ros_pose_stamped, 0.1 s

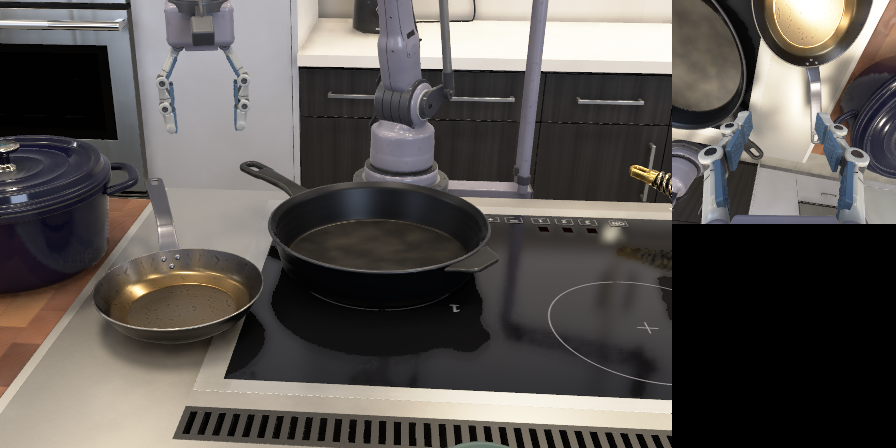R 381 -250 199, -4 -2 -100, 25 -97 1, 71. Camera 1307 -17 479, -91 -7 -41, -8 100 0
pose: {position: {x: 0.3807, y: -0.2500, z: 0.1995}, orientation: {x: 0.992, y: 0.126, z: -0.021, w: 0.005}}
gripper: {position: 0.0706}

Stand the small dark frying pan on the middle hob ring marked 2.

pose: {position: {x: 0.3710, y: -0.2939, z: 0.1785}, orientation: {x: 0.988, y: 0.152, z: -0.029, w: 0.010}}
